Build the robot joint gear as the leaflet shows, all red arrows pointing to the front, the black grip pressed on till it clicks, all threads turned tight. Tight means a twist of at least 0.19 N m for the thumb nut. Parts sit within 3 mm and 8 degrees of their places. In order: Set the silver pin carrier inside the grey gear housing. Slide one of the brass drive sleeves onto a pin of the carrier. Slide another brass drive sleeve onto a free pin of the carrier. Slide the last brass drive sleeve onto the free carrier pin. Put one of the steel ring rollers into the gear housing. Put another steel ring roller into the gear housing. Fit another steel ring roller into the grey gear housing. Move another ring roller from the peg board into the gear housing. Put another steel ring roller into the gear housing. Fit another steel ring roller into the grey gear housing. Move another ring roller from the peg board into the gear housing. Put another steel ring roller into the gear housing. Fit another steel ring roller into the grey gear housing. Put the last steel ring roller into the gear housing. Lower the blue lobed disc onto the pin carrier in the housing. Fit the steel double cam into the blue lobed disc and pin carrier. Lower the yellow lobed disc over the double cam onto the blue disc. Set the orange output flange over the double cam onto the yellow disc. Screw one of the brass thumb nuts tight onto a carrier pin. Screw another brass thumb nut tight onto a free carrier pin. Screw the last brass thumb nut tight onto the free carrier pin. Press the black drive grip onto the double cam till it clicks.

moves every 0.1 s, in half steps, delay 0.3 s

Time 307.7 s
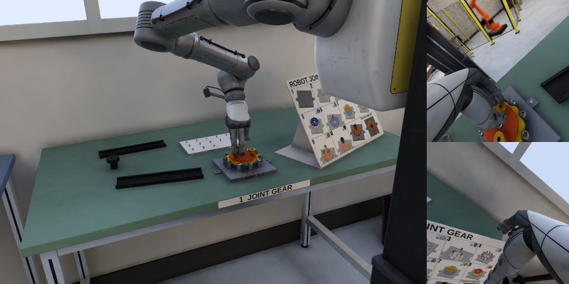C522 R623538565500600500465500594104t509490633i525612635m507613635r489613631e711487503 L510606504499600500473500596021t516468633i525430635m506430634r489454560e463510474

L497500494501384498500e439488418
L496500495501392498500
L498498496503408499500e464474447
L500500496503424499500e477464468
L499500497503432499500
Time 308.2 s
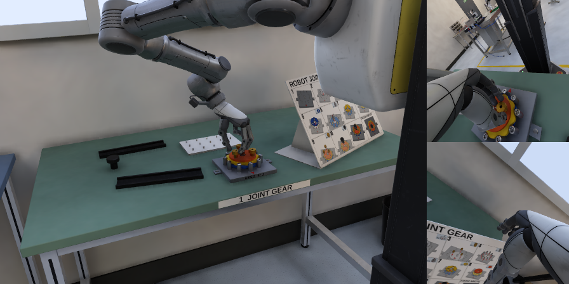C522 R624538565500600500465500594104t509490633i525612635m507613635r489613631e712487503 L510606504498600499403499525022t515468633i525430635m506430634r489455563e447509456

L500500496504438498500e481502461
L504498493502442497500e473558424
L503500490502444497500e478598406
L501500491503442499500r500501503e487606402
L500500493503426502500t500501501i500499500m500499501r500501505e504622401
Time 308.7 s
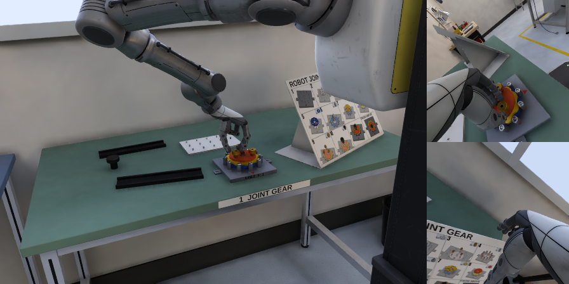C522 R624538565500600500465500594104t509490633i525612635m507613635r489613631e711487503 L510606504499600499408499461023t515469633i525429635m506430634r489455563e440502445

L502502497503402502500r500501506
L502500497503388502500r500501505
L501498498504384500500
L501498498503382502500e584634479
L502500497503382502500r500500501
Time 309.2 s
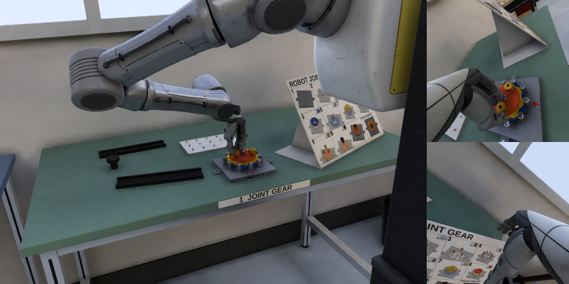C522 R623538564500600500465500594104t509490633i525612635m507613635r489613631e711487503 L510606503500600498454498411024t515469634i525429635m506429635r489456569e439531421

L503500499502384504500e613614533
L503500499501386503500
L504498498500416504500
L503498495500462504500
L500498496
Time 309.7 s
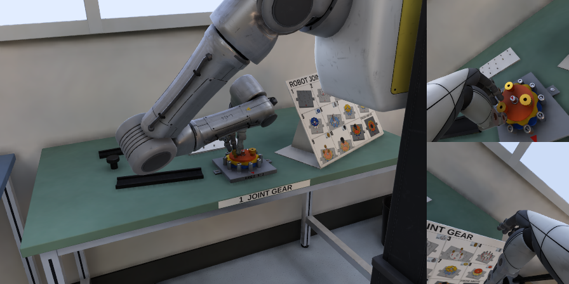C522 R624538565500600500465500594104t509490633i525612635m507613635r489613631e711487503 L510606503501600500554499416024t515470634i525429635m506429635r489457571e460564415

L499500495499498502500
hold
hold
hold
hold
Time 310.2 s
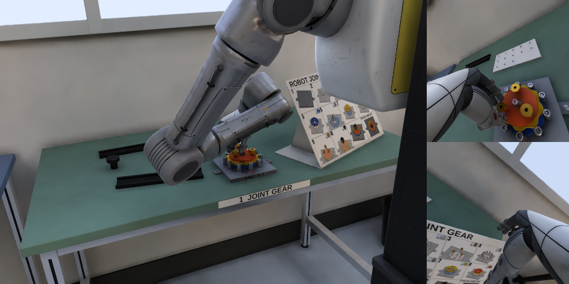C522 R623538565500600500465500594104t509490633i525612635m507613635r489613631e711487503 L511606503500600500575500434024t515470634i525429635m506429635r489457571e473574420

L498502499t500497500i500502500m501502500
L498506499501502498500t501495500i500505500m501505500
L499506497501508498500m500505500
L498502496500518500500t500498500i500500499m500501500e473482494
L498500496500554500500t501490497i499503499m499504498r500500498
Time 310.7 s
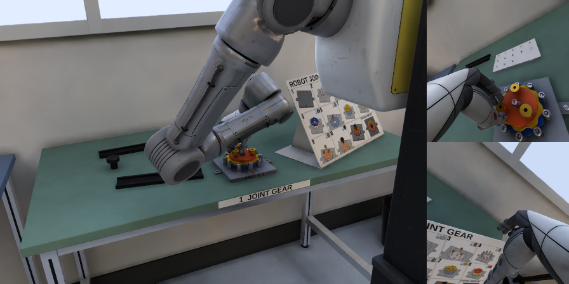C522 R624538565500600500465500594104t509490633i525612635m507613635r489613631e711487503 L511607503500600500575500434022t515468634i525430635m507430635r489457571e474574420

L498500496500592500500t502482494i499507498m500508496r500500497e398420469
L496500495501612498500t502478492i499509497m500510495r500500497
L495498497501616498500t502479492r500500497e394382480
L497498498501616498500t502478492i499510497m499511496r500500497
L497498498499614497500t502479493r500500497
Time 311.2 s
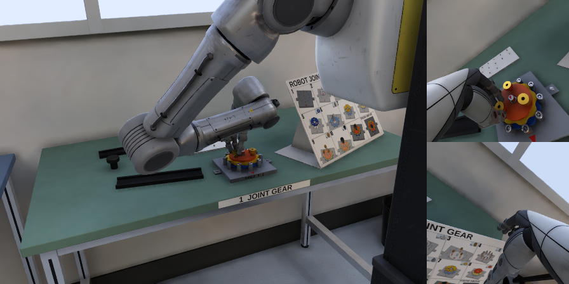C522 R624538565500600500465500594104t509490633i525612635m507613635r489613631e711487503 L511607503499600499536500407016t516465634i525433635m507432635r489456569e461565416

L497498501500610496500t502479493r500500497
L497498501500604496500t501479493r500499497e457346593
L497498501499586497500t502478492i498508497r500499497
L497498501499566497500t502478492
L499498502498554499500t502478492r500499498e517390602
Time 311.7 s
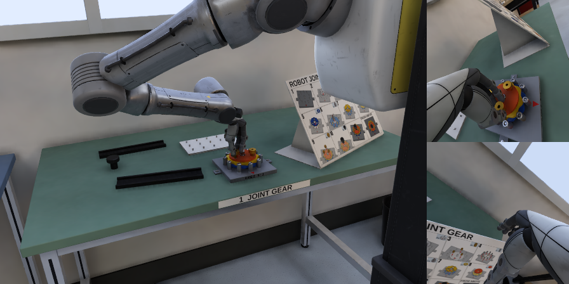C522 R623538565500600500465500594104t509490633i525612635m507613635r489613631e711487503 L511608503499600500439500421015t516465634i526435634m506433635r489456564e439533420

L497498501498550499500t501478492e530400603
L496498502499550502500t501478492r500499499e532440581
L496498502499560502500t501479493i498510497r500499499e523504544
L500498500499572502500t501480493
L501498498498582499500t501481493i497513496
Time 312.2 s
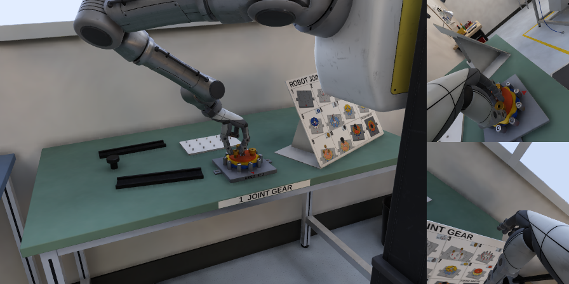C522 R624538564500600500465500594104t509490633i525612635m507613635r489613631e711487503 L510608503500600501406500466015t516464634i526433635m506433635r489455561e440503445

L503498499498596499500t501480493
L503498499497608501500t501481493e555528573
L503498499499614502500t500480493
L503498499499616502500t500480493e573510586
L503498499499618502500t500480493
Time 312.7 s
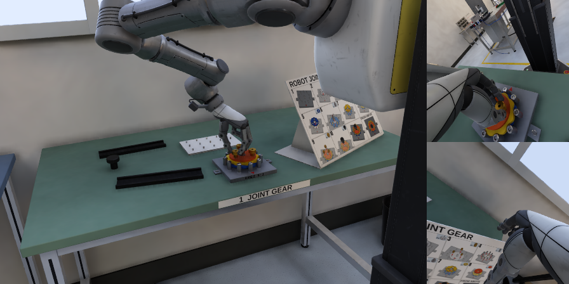C522 R623538565500600500465500594104t509490633i525612635m507613635r489613631e711487503 L510608504500600501407500537015t516464634i525432635m506433635r489454560e446508454

L503498499499618502500t500480493m501509496e573502573
L502498497499616502500t500480493
L502498497501616503500t500480492e561492554
L502498497501616503500t500479492
L501496498501606503500t500479492
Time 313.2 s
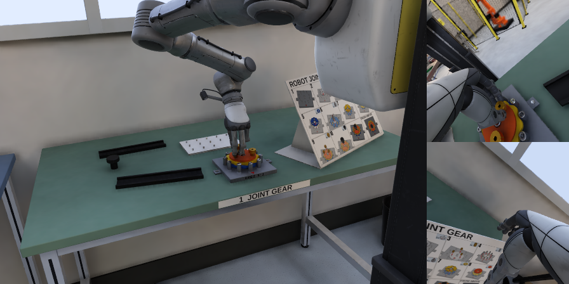C522 R624538565500600500465500594104t509490633i525612635m507613635r489613631e711487503 L510608504501600501485500599015t516464634i525432635m507433635r489454560e462510473

L501496498499566502500t500479492
Lt500480493
Lt500480493
L499498497502500501500t500480493
Lt500480493
